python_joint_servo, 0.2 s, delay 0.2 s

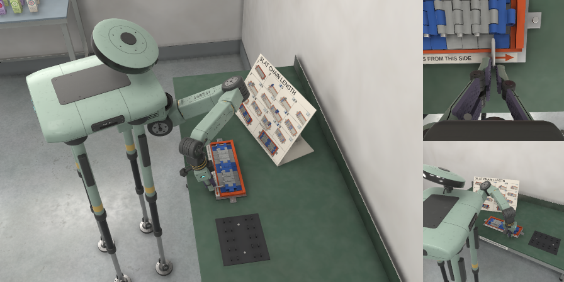R joints 18 114 73 128 74 98 50, 295 -365 911, 27 -9 -96, -32 -95 0, 8. Torso joints 573. Base. Camera -173 -1364 2349, 29 62 -73, 90 -43 -1
arm.servo_j([0.316, 1.992, 1.283, 2.240, 1.283, 1.706, 0.869])
arm.gripper.move(0.008)
torso.move(0.573)
base.move(0.000, 0.000, 0.000)

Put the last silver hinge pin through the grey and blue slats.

arm.servo_j([0.310, 1.989, 1.285, 2.234, 1.289, 1.706, 0.882])
arm.gripper.move(0.000)
